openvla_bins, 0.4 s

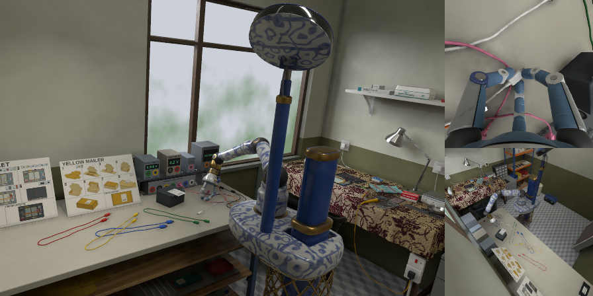R -107 295 1952, -33 92 -23, -94 -34 -2, 15, tips 0 -17 145, 12 7 144, -12 9 144. Base. Camera 818, 9 -96 -26

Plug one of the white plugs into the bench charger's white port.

128 127 130 77 115 155 0 128 129 128 127 127 128 129 127 128 128 128 128
